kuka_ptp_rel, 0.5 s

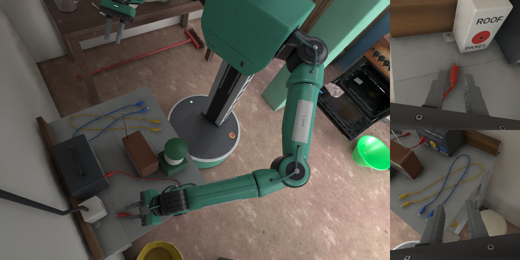R joints 3 56 21 144 -109 88 16, 442 -333 279, 64 30 -71, 42 -91 1, 30. L joints 69 31 -88 69 -99 25 -6, 814 124 45, 58 -51 -63, -66 -75 0, 25. Torso joints 689. Base. Camera 833 242 923, -44 -16 -88, -63 76 18

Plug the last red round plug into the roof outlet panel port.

R: PTP_REL {A1 -0.03, A2 -0.01, A3 0.08, A4 0.10, A5 0.02, A6 0.04, A7 0.05}
L: PTP_REL {A1 -1.99, A2 -4.71, A3 1.02, A4 -7.24, A5 3.82, A6 -1.11, A7 -6.16}
